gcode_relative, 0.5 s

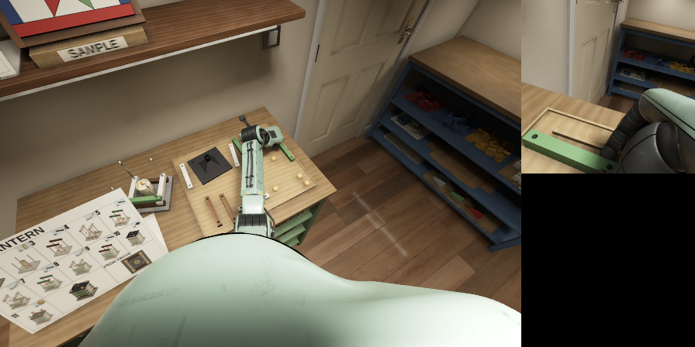R 748 -277 33, 42 6 -91, 15 -99 0, 5, tips 20 37 149, 21 71 150, 8 52 89, -14 48 79. Base. Camera 97 -23 806, 52 -18 -83, -33 -95 0

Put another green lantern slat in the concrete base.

G91 G1 X-1.7 Y12.9 Z37.6 A0.0 B0.0 C1.9 S0.0
M100 (thumb) 0.4 8.8 -4.0
M100 (index) 2.2 -9.5 -2.9
M100 (middle) 0.1 0.2 -6.3
M100 (ring) 0.0 0.6 -5.3
